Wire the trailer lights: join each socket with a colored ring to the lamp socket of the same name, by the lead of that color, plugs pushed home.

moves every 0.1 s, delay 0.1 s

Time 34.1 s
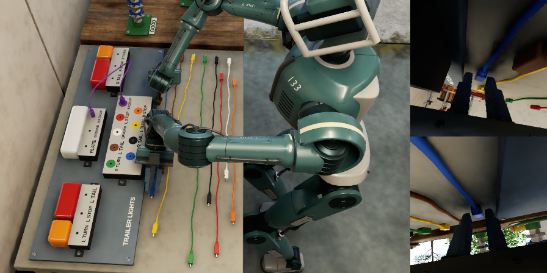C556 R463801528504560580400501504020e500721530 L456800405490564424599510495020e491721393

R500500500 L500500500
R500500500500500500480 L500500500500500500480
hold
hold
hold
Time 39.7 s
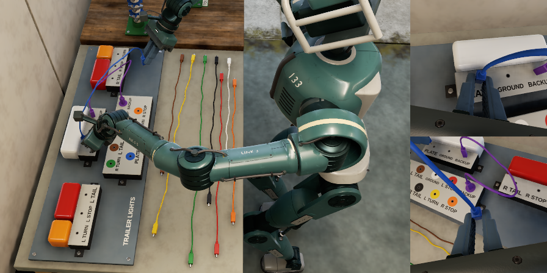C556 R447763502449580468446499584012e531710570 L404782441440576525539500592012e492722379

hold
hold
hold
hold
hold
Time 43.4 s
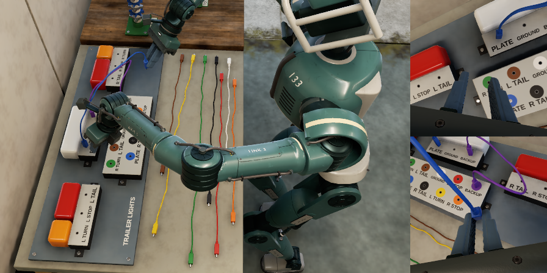C556 R451763497449580468447499585012e530710569 L420766422463593503561522576030e495704370

R519498454e477495482 L521496463484509491500e507486488
R512498452500501499500e470496474 L521496463484509491500
R505499450500501500500e467497469 L521497462484509491500
R500499449500501500500e466496463 L521496462484509491500
R498499448500502500500e467496460 L521496463484509491500
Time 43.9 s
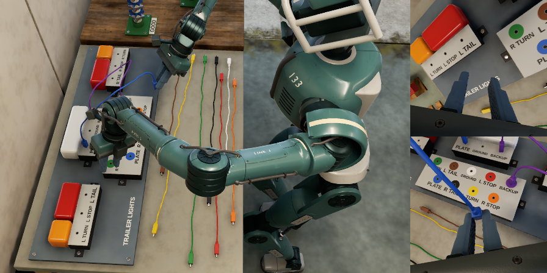C556 R459762473448580469449500586012e518707558 L431764403476595480576531557030e498698363

R497498448e469496455 L521497464484509490500
R495499449499501500500 L521498463484509491500
R488501454499501500500 L522502465484509491500
R480504459 L522504466484509491500
R470507465500502500500 L522506468484509491500
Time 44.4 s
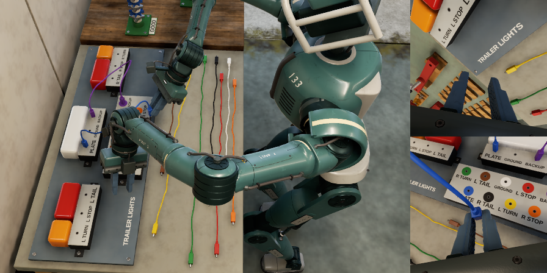C556 R456761447447580470451500587012e503707536 L442762384486589457589531534030e502695357

R464511470 L522506467484508491500
R467515476e491509467 L522506468484508491500
R475521483499501500500 L521506468484509491500e505497493
R485527490 L521508470484509491500e504497495
R493533496 L519511473485508491500
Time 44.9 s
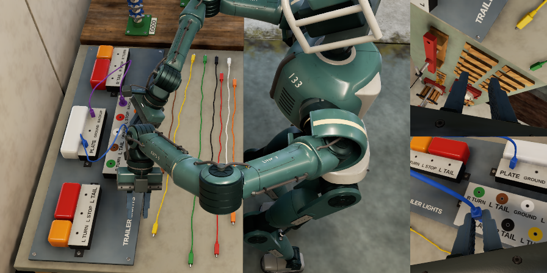C556 R441768432447580472453501589012e497711517 L453766367490575435597522511030e505694352

R497535499 L514518480487507493500
R499532500 L508523487490506494500e494521499
R500524500 L503523494493504496500e493522501
R500516500 L501518498496502498500
R500508500 L500509501
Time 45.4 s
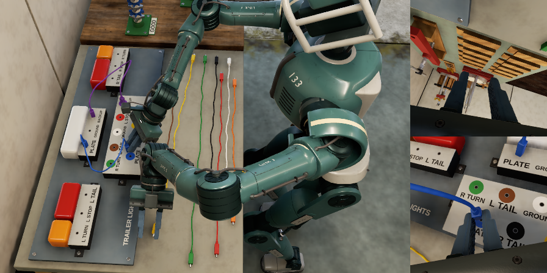C556 R440784430447580471454501589012e496721514 L460775358490561421599511496030e504700351

hold
R500500500
hold
hold
hold
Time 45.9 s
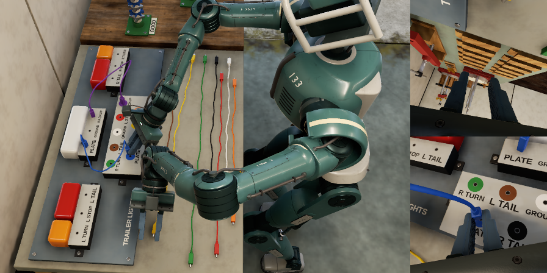C556 R440786430447580471454501589012e496722514 L460777358490560421599511495030e503702352

hold
R501503500501501501500
R502505501502501502500
R502508500
R501509500
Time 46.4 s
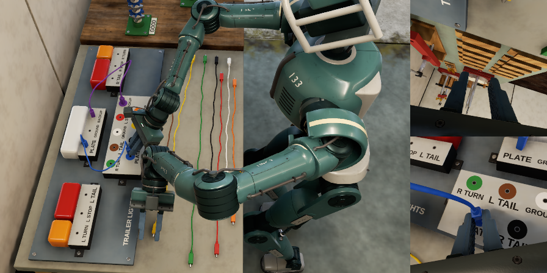C556 R440788430445579473454499589012e496722513 L460777358490560421599511495030e503702352

R500513500
R500515501501500499500
R500517501501500498500
R500519501
R500519501501500497500
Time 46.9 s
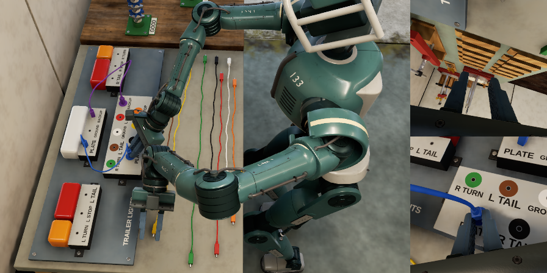C556 R440791430445579473454499589012e497725513 L460777358489560421599511495030e503702352

hold
hold
R500512501
R500509501501500498500
R500505500501500499500e499496497
R499502500501500499510e499495497
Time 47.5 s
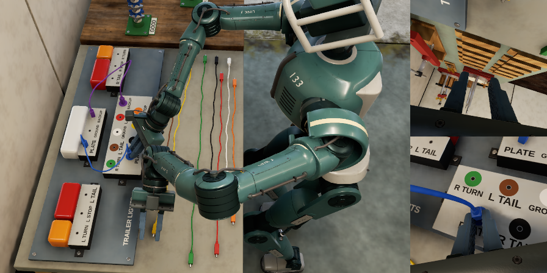C556 R440791430445579473454499589012e497726513 L460777358489560421599511495030e503702352

Re500498499
R499500499500500500500
hold
R501498500
R504495502
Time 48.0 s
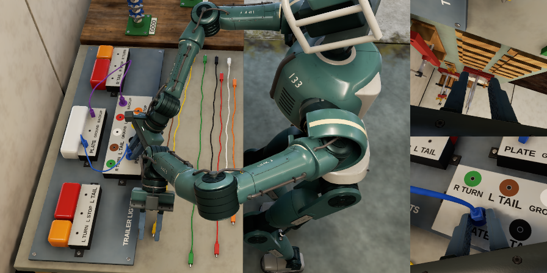C556 R440792430445579473454499589022e496725512 L460777358490560421599511495030e503702352

R508489504
R513480508502499499500
R515473513504498497508
R515470518507495495500
R512470521511494493500
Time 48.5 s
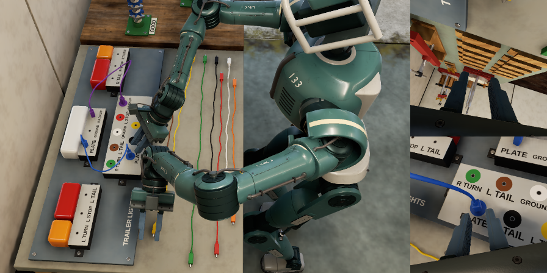C556 R445784433447581474453497588022e497719517 L460777358490560421599511495030e503702352

R510470523514492491500e503470508
R509472525515492490500e503471504
R509474529515492489500e504475506
R510479533514492489500e505480509
R511485540514491490500e507483515
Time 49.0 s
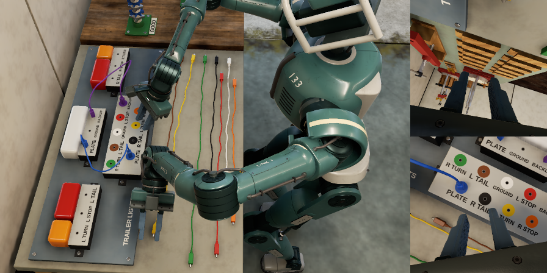C556 R450769446463592489441486579030e498705522 L460777358490560421599511495030e503702352

R513492547515491490500
R513495552515492490500
R513497554515492490500 L500500501
R513497554515492490500 L500502506
R513497554516492490500e511491520 L500503513
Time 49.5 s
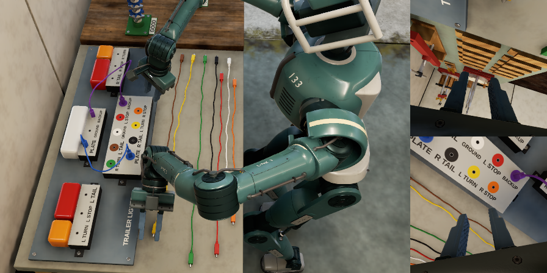C556 R456764471480598509426479564030e502699532 L460777358490560421599511495030e503702352

R514497554515492490500e511490518 L501506524
R513497554515492490500 L502508534
R513500554515492490500 L502509541
R512504553515491490500 L501509543
R513512551515491490500 L501510543
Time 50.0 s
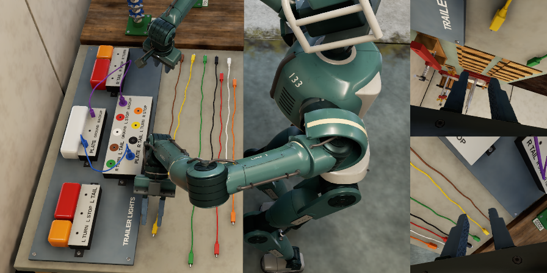C556 R463762499494594533414478546030e508696542 L460780372490560421599511495030e498705361

R513519549515492490500e506504511 L502510543e489511535
R513525548516492490500e505505509 L502510542e490511536
R513525547515492491500 L502509543e493511536
R513526547515492491500 L502510543500500499500
R512525547515492490500 L502510543
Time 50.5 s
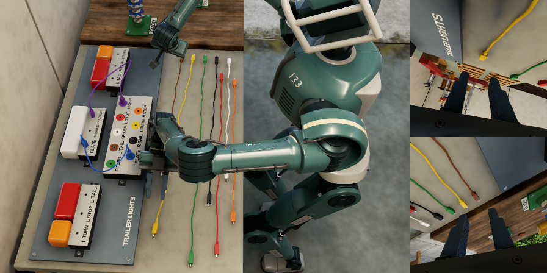C556 R469772525503582557405485527030e512699549 L461785394490560421599511495030e492712379

R511526544515492490500 L501510543
R510527539513492491500e498511501 L502510542
R507530529511493493500 L502509541
R504530517509495494500 L501508538
R502526507506497496500 L501507529
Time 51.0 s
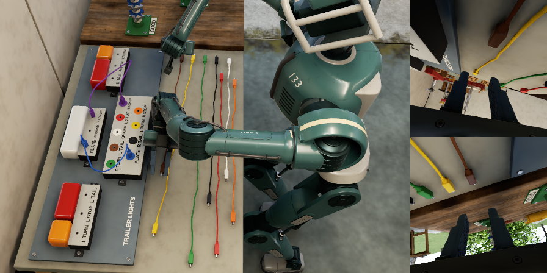C556 R475786546505565576401496510030e512705551 L462790416491560420599510496030e492720399

R500518502504498498500 L500505519
R500509500 L500502509
hold
hold
hold
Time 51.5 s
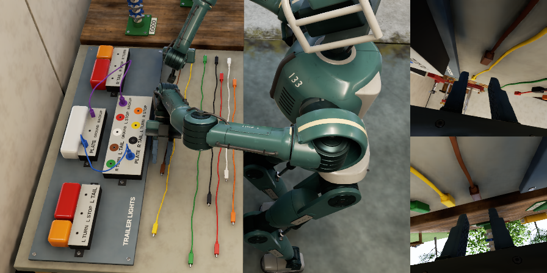C556 R475794548505560580400500507030e509711548 L462792425491560421599510495030e493724408

hold
R499505500500500500490 L501505500500501500490
R499511500e500512501 L502510499500503501500
R499515501e500517502 L502513499500503501500
R499516501499501500500 L501513498500503500500
R499513501 L500512499500502500500
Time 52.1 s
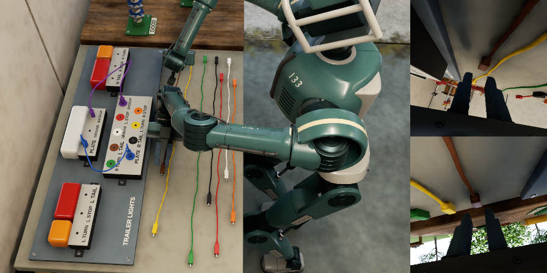C556 R475798548505560580400500507020e509715548 L463796425488560421599511493020e493725407

R499509500 L500508500
L500504500
hold
hold
R500500500500500500480 L500500500500500500480
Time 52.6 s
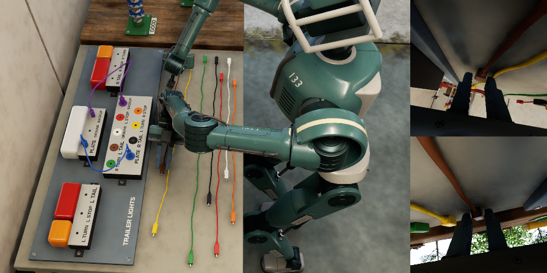C556 R474802548506561579400500508020e508718548 L463799425486560421599511491020e494728408

hold
hold
hold
hold
hold
R500494499498500500500 L500493500502499501500e498491497
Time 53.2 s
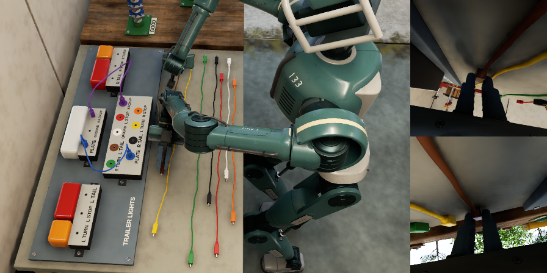C556 R474802548506561579400500508012e508718548 L463799425486560421599511491012e494728408

R500486498496501502500 L500486500505498501500
R498475497492504504500 L499474499509496502500
R497467496488505506500 L499465498513495503500
R495461494485506508500 L497458497516494505500
R494460492483507508500 L496457496517493505500e498466462
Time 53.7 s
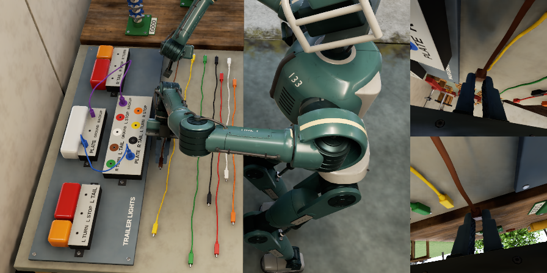C556 R473790547505571570401495513012e513712554 L463787424488571430599515498012e492718400

R492461490483507508500 L496459494518493505500e502467459
R491464488483507508500 L496463493518493505500
R489471482483507509500 L496471490518493505500
R487478477483507509500 L495478488518493504500
R485485472483507508500e502496501 L495484486518493504500
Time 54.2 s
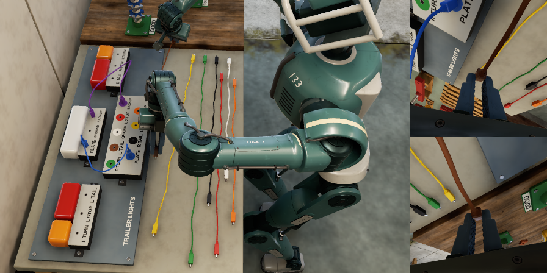C556 R469773539501590544405486529012e523704563 L461769420487588455596522517012e493704379

R484489469482507508500e500496499 L495486486518493505500
R483490467482507509500 L496486486518493505500
R483490468483507509500 L496486486518494505500
R483489468483507509500 L495487486518494505500
R484490467482507508500 L495489485518493505500
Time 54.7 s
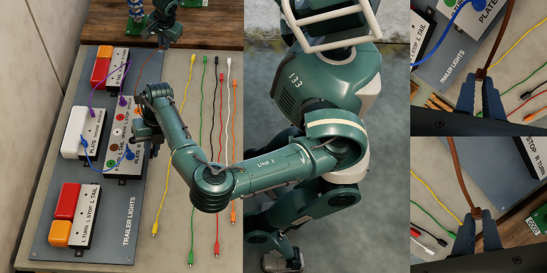C556 R460767523490598515412484546012e523702563 L458761413482597484591522535012e500702357

R483490465483506508500 L496493483518493505500
R482492463484506508500 L497497481518493505500
R481496456485506508500e489503491 L497501480518493505500
R480500450486506507500e484501485 L496502480518494505500
R480503446487505506500 L490503481517494505500
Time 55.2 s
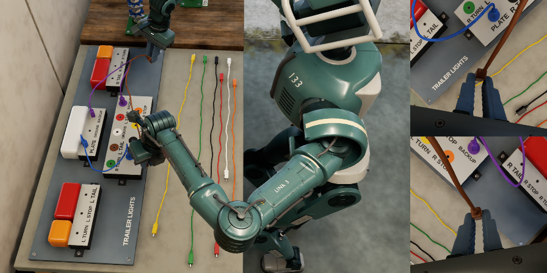C556 R451763503477597489421488560012e521705561 L456758404474596513583516553012e513707337

R480505444488504506500 L483504484516494504500
R479505443488504506500 L469505489513495503500e505508495
R479506443488505506500 L456507493510496503500e491506507
R478505443488505506500 L447509497508497503500e481507516
R479506443488505506500 L444510498508497503500e478510520
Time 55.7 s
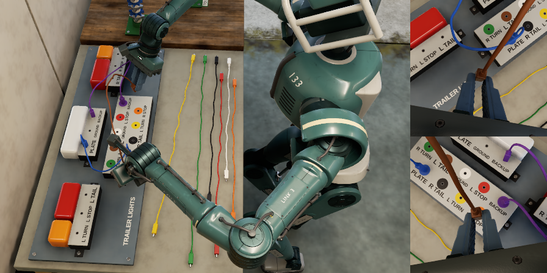C556 R441766473466589471427494568012e509708548 L441761397466588533578507563012e519713331

R480507446489504506500 L444509499508497503500
R481511450491504505500 L447512499507497503500
R482519458493503504500 L456519499506498502500
R484526466e489515469 L467526499504498502500
R486532475 L480533500503498501500
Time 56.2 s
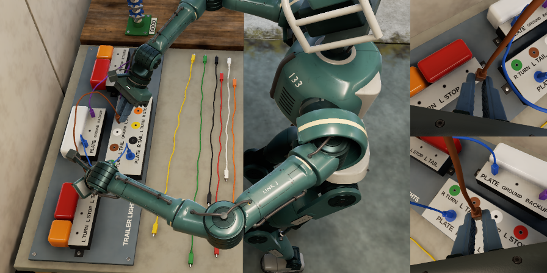C556 R431773447457581459432501574012e500715531 L415768396461582542575501566012e507720343

R488532479500500501500 L489535501502499501500e494517512
R491526485 L495529500502500501500e497512507
R494516491 L498520500
R498508496 L499510500
hold
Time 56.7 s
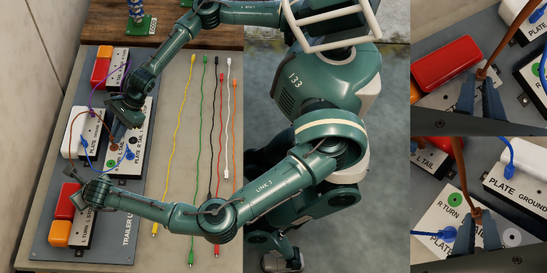C556 R427785438456580459432500573012e497723519 L411782396459580545574500567012e504727349

hold
hold
hold
hold
hold
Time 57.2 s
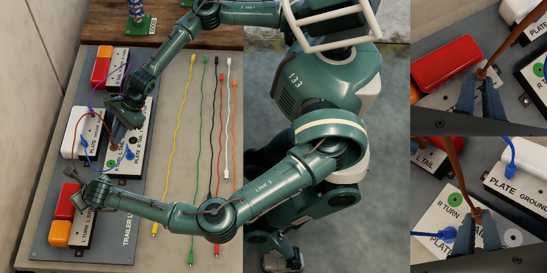C556 R427786438456580459432500573012e497723518 L410782396459580544574500567012e504728349

hold
R499503500 L499503501501500501500
R499507501499500501500 L499507501
R499511500 L499510500502500501500
R499512501 L499511500
R499513500 L499514500500499500500
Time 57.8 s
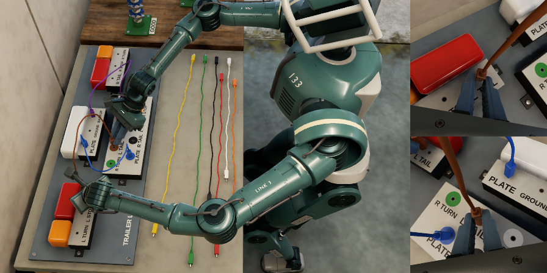C556 R427788439455579458432500574012e497725518 L410785397459579546574500567012e504730350

R500515501501501500500 L500515501499500499500
R500517501502501499500 L500517501498500498500
R499520501 L500520501
R499519501502500497500
hold
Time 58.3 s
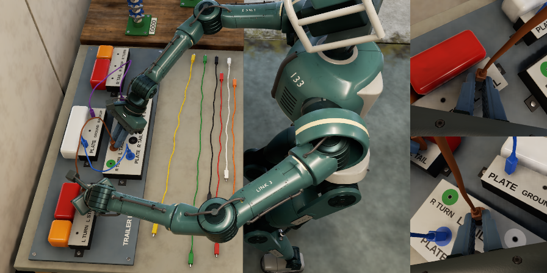C556 R426792438454578458433499574012e497728517 L410788397457578545573501568012e504732351

hold
R499512501502500498500 L500512501
R499509501 L500509501499501498500
R499505500501500499500 L500505501500501499500
R499502500501500499510 L500502501500500499510
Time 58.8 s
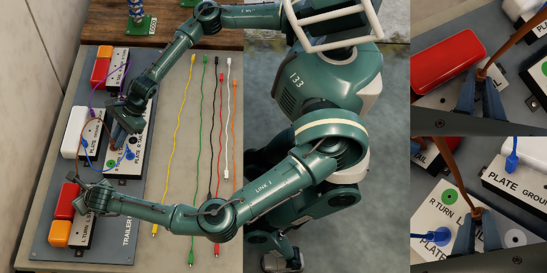C556 R426792438455579458432500574012e497728517 L410788397458578546574500568012e504732351

L500501501
R499501500500500500500
hold
R501498500 L501499499
R503495503 L502495497
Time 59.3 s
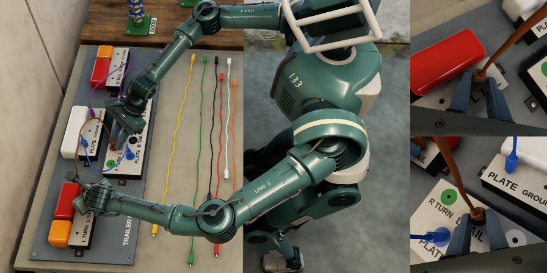C556 R426792438455579458432500574022e497728518 L410788397458579546574500568022e504732351

R506490506 L505490494
R511481511502500499500 L510481490498501500500
R515474515504499498508e501477517 L514475487496502499508
R516470519508497496500 L514472488492504497500
R517471521511495493500 L514474492488506495500
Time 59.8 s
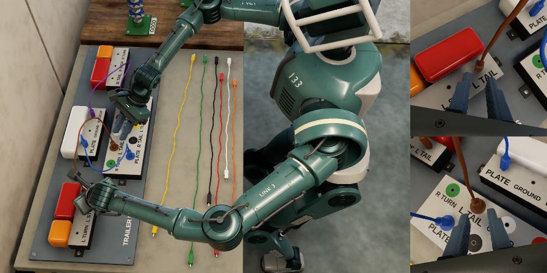C556 R431783444456581461432498573030e498722524 L414780392460581543575502566027e507728345

R516471521513494492500 L513476495485507495500e495475502
R516471523515494492500 L512477495484507495500e495473504
R517473526516494491500 L513478495483507495500e495476507
R518478531516494491500 L514481494483507494500
R520485538516494491500 L516487493483507494500
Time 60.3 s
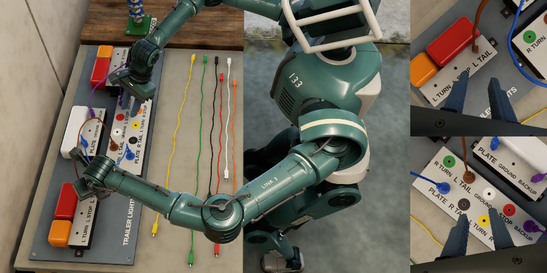C556 R439768456472594480424491564030e499708528 L421768389471593523583512555030e506715345

R522492544516495491500e508482514 L518492493483508494500
R524496547516495491500 L519495492483508495500
R525497549516494491500 L519496492483507495500
R525498551516494491500 L520497491483507494500
R524498551516494491500 L520496492483507494500
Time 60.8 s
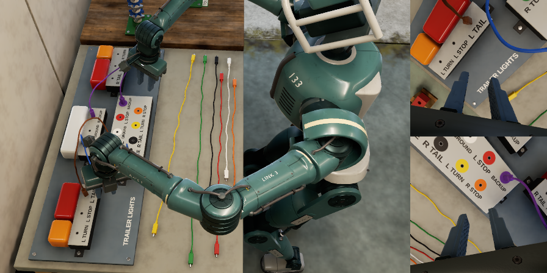C556 R451764480487599505416486552030e504700536 L431764385482598496590518539030e505708347

R524498551516494492500e512490518 L520496492483507495500
R524498551516494492500e513489517 L519496492483507495500
R524501550516495491500 L519499492483508494500
R524506548516495491500 L520504492483508494500
R524515546516494491500 L520512492483507494500e497496506
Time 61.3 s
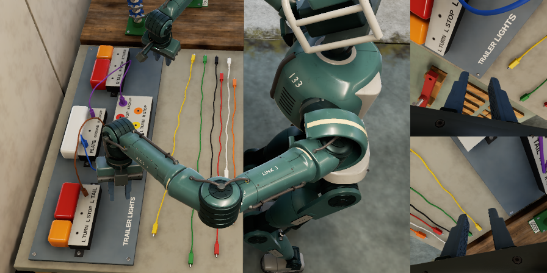C556 R463763506500595532409486539030e510696545 L441763381489594468596518520030e504704349

R524521544516494492500 L520518493483507495500
R524525544516495492500 L520522493483507494500
R524526543515495492500e506507510 L521524493483507494500
R524526543515495491500 L521523493483507495500
R523525542515494492500 L520524494484508495500
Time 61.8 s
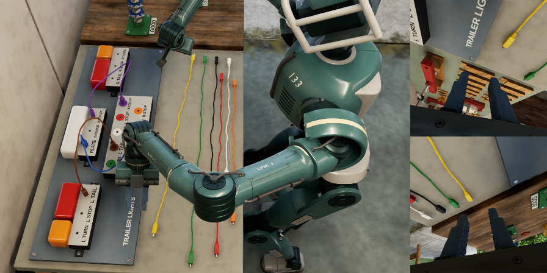C556 R476774530508582557404491526030e514699553 L452773377492581442599512503030e502705353

R522526539515494492500 L519525495484507495500
R519527535514495492500 L517526495484507495500
R514530525512496494500 L512528496487506496500
R508530514509497495500e489515490 L507530498490504496500
R503525506506498497500 L503525499494502497500
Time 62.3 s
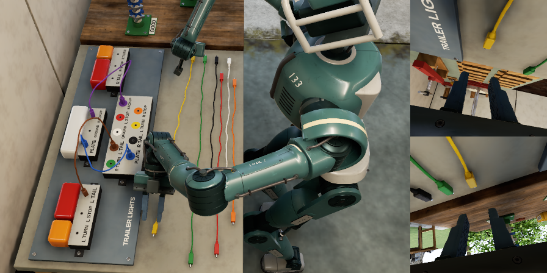C556 R485788547511564576401498515030e515706555 L460786375490564424599503489030e498712359

R500517501504499498500 L501518500496502499500
R500509500 L500508500
hold
R500500500 Le499496502
L500500500
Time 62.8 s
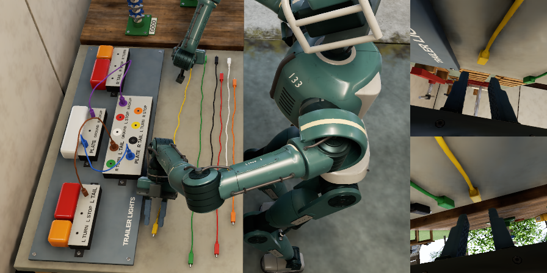C556 R486794548511560579401500514030e511711551 L460793374489560421599500487030e496718363

hold
R500500500500500500490 L500501500500500499490
R499504500 L500505500
R499509500500499501500 L500511500
R499513500 L499515499
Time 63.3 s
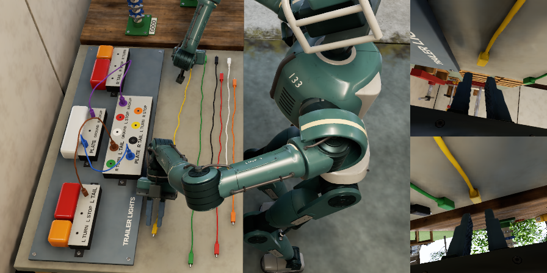C556 R485795548511560579401500514020e511711551 L460794375489560421599500487020e496717364

R499513500500499500500e500511501 L499515499
R499510500e500513501 L500512500
R500507500e501510503 L500508500
R500504500e502506501 L500504500
L500502500
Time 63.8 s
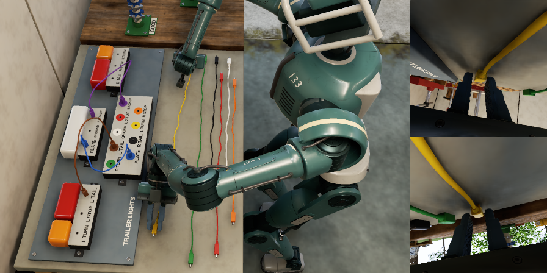C556 R485801547510560579401500513020e511716551 L460800374489560421599500487020e495721366

hold
R500500500500500500480 L500501500500500500480
R500500500
hold
hold
